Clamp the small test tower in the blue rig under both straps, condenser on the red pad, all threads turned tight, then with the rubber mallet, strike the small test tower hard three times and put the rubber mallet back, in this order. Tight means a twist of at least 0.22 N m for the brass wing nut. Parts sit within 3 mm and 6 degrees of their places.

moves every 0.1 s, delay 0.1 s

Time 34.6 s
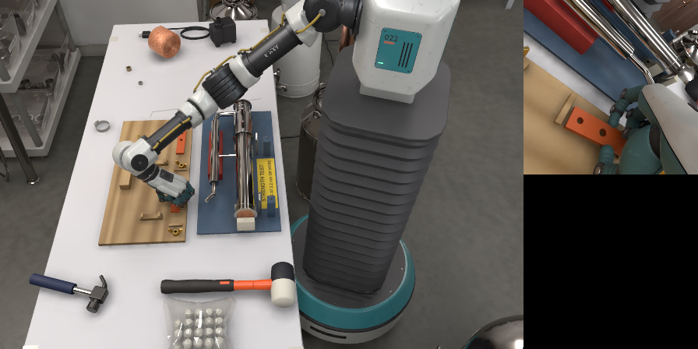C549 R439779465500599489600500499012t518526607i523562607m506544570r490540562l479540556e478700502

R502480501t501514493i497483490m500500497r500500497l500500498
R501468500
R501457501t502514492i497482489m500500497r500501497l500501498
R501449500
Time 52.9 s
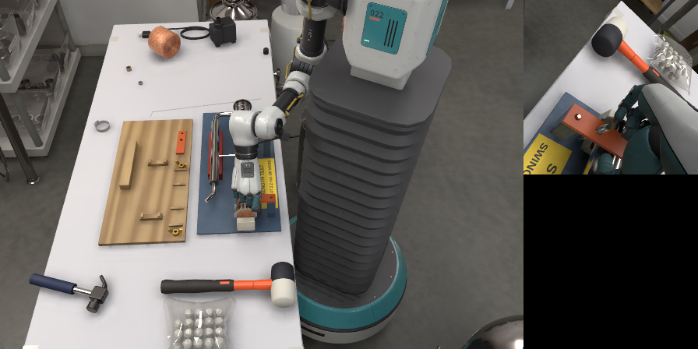C549 R495760455501600509503509400028t516517607i516576607m506543574r490541563l478539558e536714539

R501467499r500500502
R500464499r500500502
R500474499r500499501
hold
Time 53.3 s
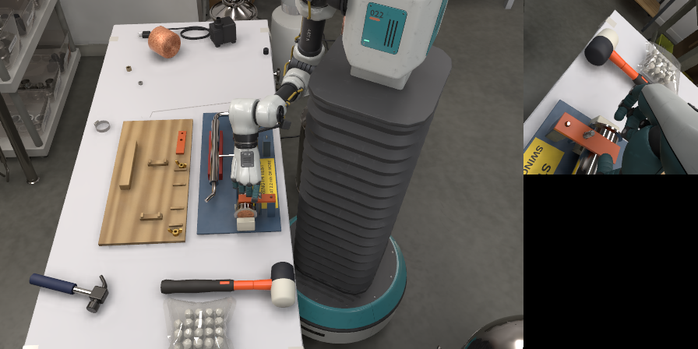C549 R495750455501600509503509400028t516517607i516576607m506543574r490541565l478539559e534714539

hold
R501499499
hold
R494497500500496500500
R481495504499490500500
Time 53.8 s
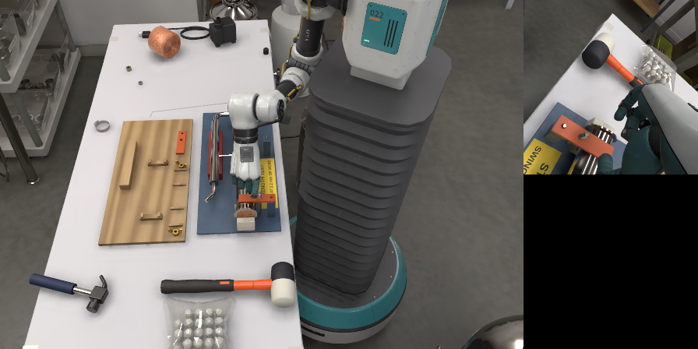C549 R495747455501600509503509400028t516517607i516576607m506543574r490540566l479539559e533714539

R469493507499484500500
R464493509499482499500
R463495511499480498500
R462497514499479498500
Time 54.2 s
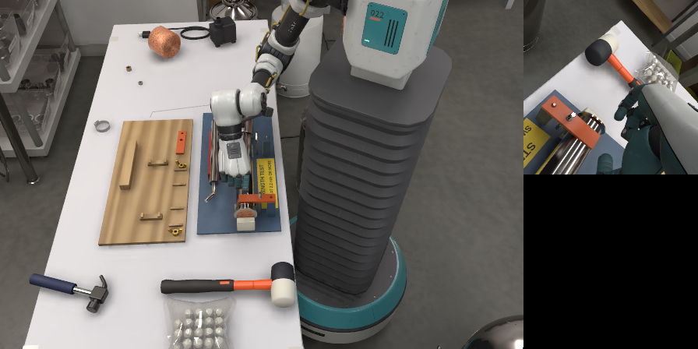C549 R486745457499600508521508403028t516517607i516576607m506543574r490540566l479539559e508705549

R461499517499477499500
R458501524499474499500
R454503532499470499500
R455508541498469499500
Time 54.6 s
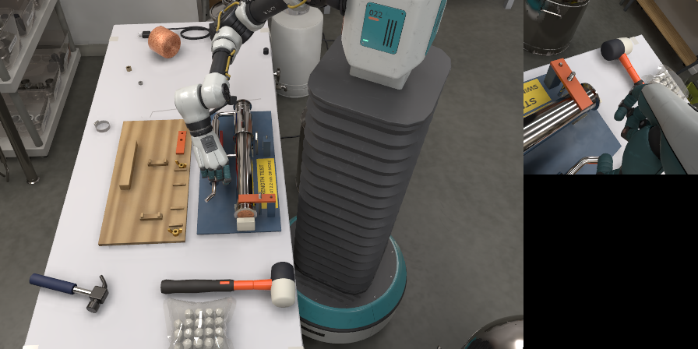C549 R470745465499600507551506414028t516517607i516576607m506543574r490540566l479539559e481683555

R459514546498470498500
R465518550498471498500
R469519551499471498500
R473518553499472499500
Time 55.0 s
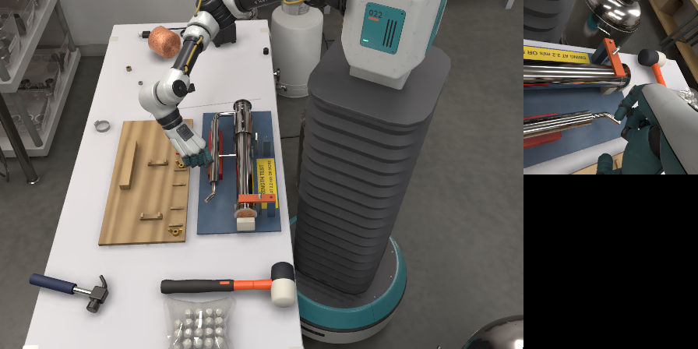C549 R453751482499600504580503441028t516517607i516576607m506543574r490540566l479539559e472672554

R477517556499474499500
R479516559499475499500
R481516561500475499500
R482517561500475500500
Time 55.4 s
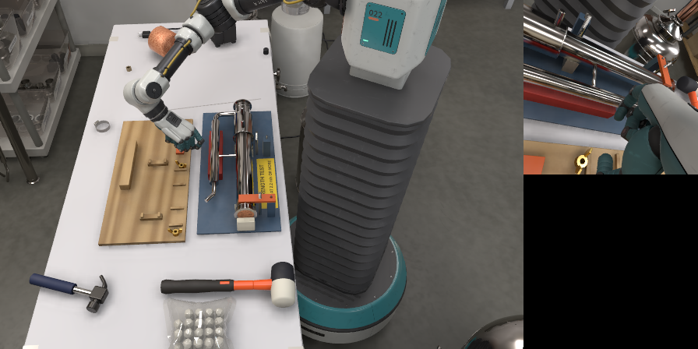C549 R442758504500600501596501472028t516517607i516576607m506543574r490540566l479539559e472674552

R483516557500476500500
R490510537500484500500
R497503515
hold
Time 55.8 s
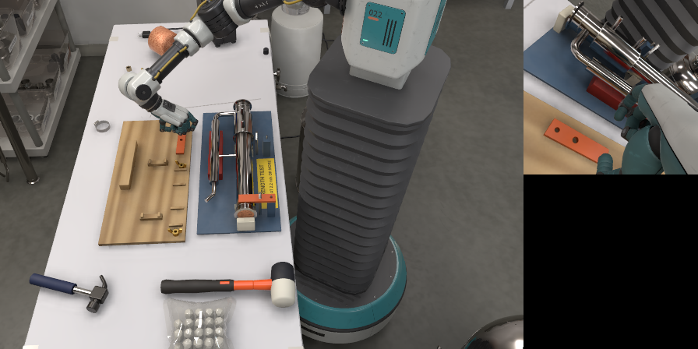C549 R436764525501600499600499501028t516517607i516576607m506543574r490540566l479539559e474677550

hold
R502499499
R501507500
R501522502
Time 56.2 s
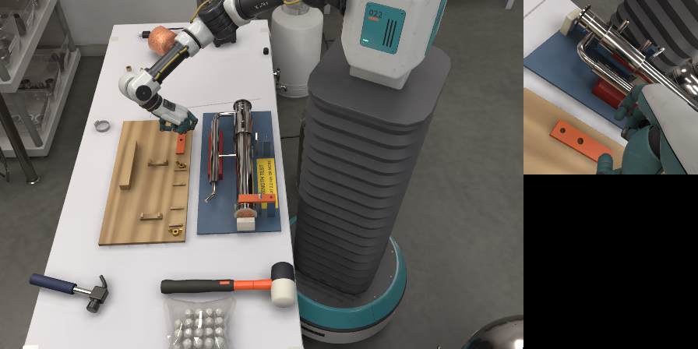C549 R436764525500600500600500502028t516517607i516576607m506543574r490540566l479539559e474678550

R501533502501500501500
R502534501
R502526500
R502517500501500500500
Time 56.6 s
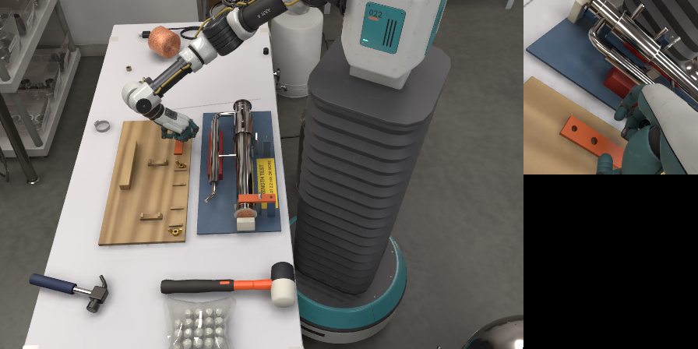C549 R435775526500600500600500502028t516517607i516576607m506543574r490540566l479539559e477687541

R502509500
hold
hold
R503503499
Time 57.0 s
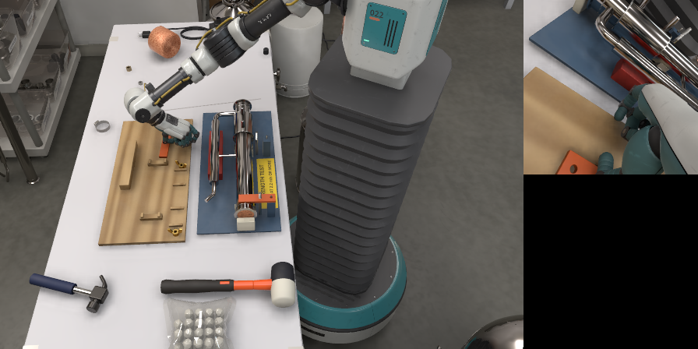C549 R435779526499600501600501502027t516518606i516576607m506543574r490540566l479539559e477690534

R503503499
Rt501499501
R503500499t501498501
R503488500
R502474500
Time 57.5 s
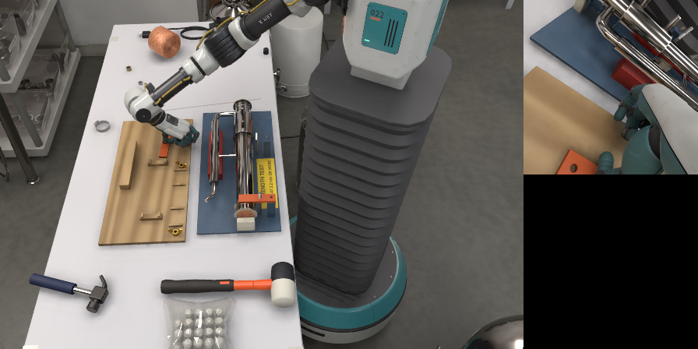C549 R435779526498600501600502502026t516519606i516576607m506543574r490540566l479539559e477690534

R501461500
R503460499
R504472500
Rt500501499
